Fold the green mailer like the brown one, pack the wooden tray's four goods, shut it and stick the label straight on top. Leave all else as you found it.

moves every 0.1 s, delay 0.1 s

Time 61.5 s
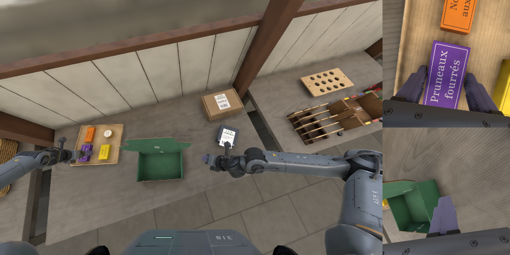C569 R518674273452583527584553489000e625591254 L331702283499597526600499507066e358576224 E500569

hold
L500500500500500500496
hold
L500500501500500500496
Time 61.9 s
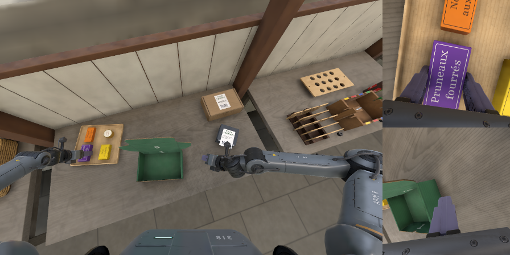C569 R518674273451583527584553489000e625591254 L331703283498597526600500507058e358576224 E500569

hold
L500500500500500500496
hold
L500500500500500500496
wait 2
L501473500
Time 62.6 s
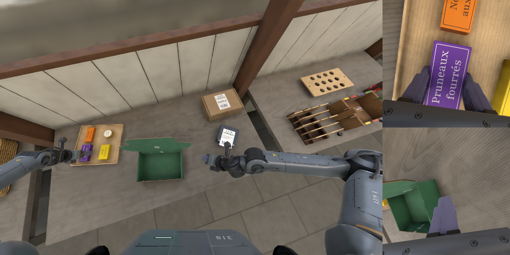C569 R518674273451583527584553489000e625591254 L331703283498597526600500506055e358576224 E500569

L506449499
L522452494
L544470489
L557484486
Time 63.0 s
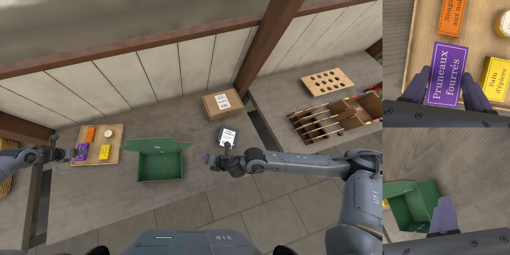C569 R518674274451583527584553489000e625591254 L333689283498597526600500507056e355568212 E500569

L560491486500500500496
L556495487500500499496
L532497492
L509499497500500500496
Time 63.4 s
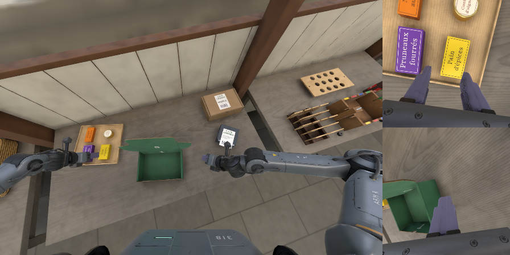C569 R518674273451583527584553489000e625591254 L358682277498597526600500507051e354565202 E500569

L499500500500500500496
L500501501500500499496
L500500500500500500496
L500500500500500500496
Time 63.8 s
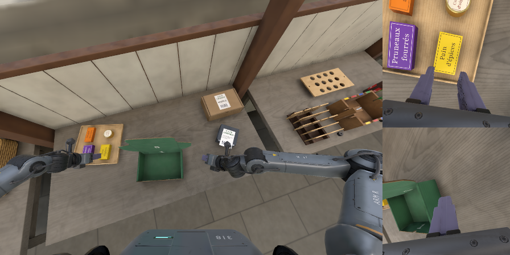C569 R518674273451583527584553489000e625591254 L363682275498597526600500507042e354565202 E500569

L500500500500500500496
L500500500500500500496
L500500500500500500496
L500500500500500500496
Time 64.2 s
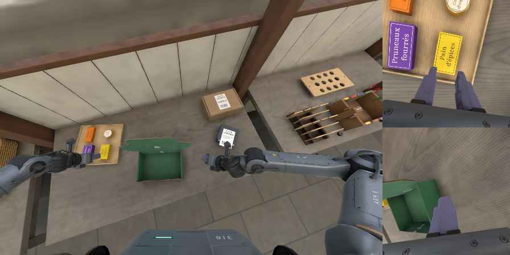C569 R518674273451583527584553489000e625591254 L363682275498597526600500507034e354565202 E500569

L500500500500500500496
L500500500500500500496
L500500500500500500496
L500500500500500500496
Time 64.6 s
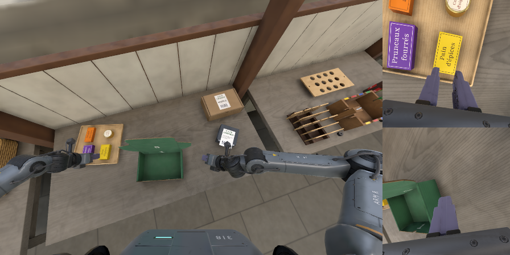C569 R518674273451583527584553489000e625591254 L363682275498597526600500507026e354565202 E500569

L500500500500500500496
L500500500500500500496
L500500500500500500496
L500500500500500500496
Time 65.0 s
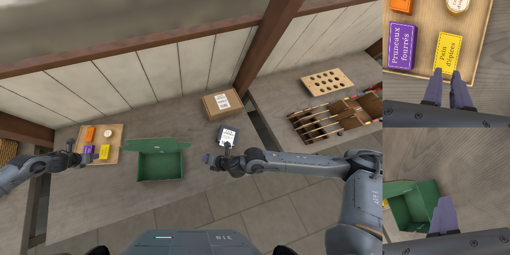C569 R518674273451583527584553489000e625591254 L363682275498597526600500507018e354565202 E500569

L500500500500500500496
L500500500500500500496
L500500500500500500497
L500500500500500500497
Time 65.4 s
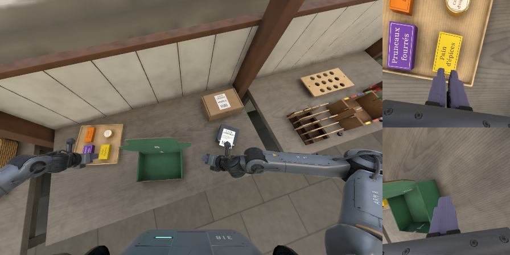C569 R518674273451583527584553489000e625591254 L363682275498597526600500507010e354565202 E500569

hold
L498501501500500500540
L488503503500500500540
L478505505500499500540
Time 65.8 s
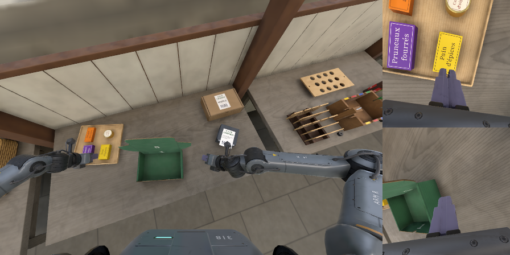C569 R518674273451583527584553489000e625591254 L363682276498597526600500507003e354565202 E500569

L474506506500499500540
L474507506500499500540
L474507506500499500540
L473507505500499500535
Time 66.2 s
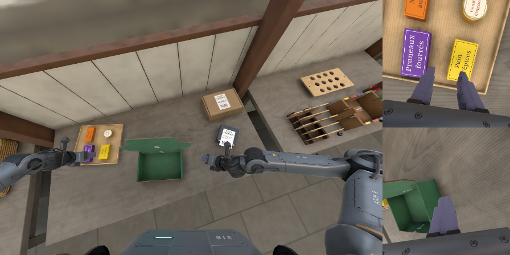C569 R518674273451583527584553489000e625591254 L352685278498597526600500508043e354566205 E500569

L473507506500499500500
L474507505
L477511505500499500500
L481513504
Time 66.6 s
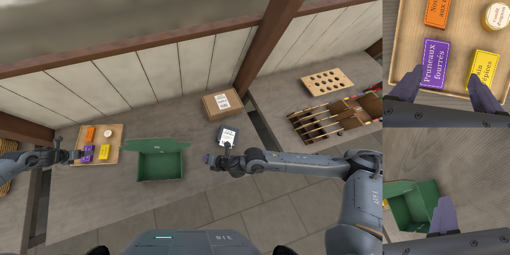C569 R518674273451583527584553489000e625591254 L342688280498597526600500509078e355568210 E500569

L490509503
hold
hold
hold
